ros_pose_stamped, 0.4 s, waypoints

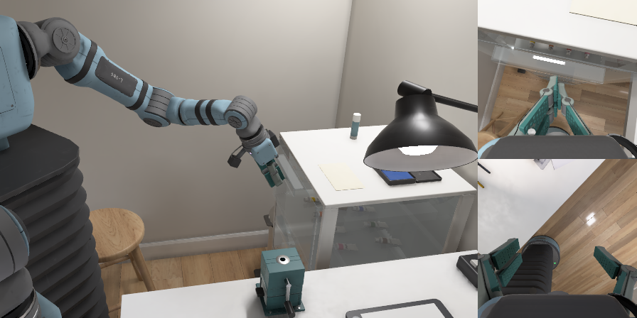R 553 -212 318, 0 0 -100, 0 -100 0, 120. L 415 537 186, 25 38 -89, 84 -54 0, 0. Camera 861 -308 773, -49 73 -49, 83 56 2
right_pose: {position: {x: 0.5529, y: -0.2118, z: 0.3183}, orientation: {x: 1.000, y: 0.000, z: 0.000, w: 0.001}}
right_gripper: {position: 0.1200}
left_pose: {position: {x: 0.4155, y: 0.5374, z: 0.1859}, orientation: {x: -0.852, y: -0.467, z: -0.206, w: 0.113}}
left_gripper: {position: 0.0000}

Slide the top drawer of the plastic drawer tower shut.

right_pose: {position: {x: 0.5530, y: -0.2118, z: 0.3191}, orientation: {x: 1.000, y: 0.000, z: 0.000, w: 0.000}}
left_pose: {position: {x: 0.4285, y: 0.5495, z: 0.1851}, orientation: {x: -0.851, y: -0.465, z: -0.214, w: 0.116}}
left_gripper: {position: 0.0003}
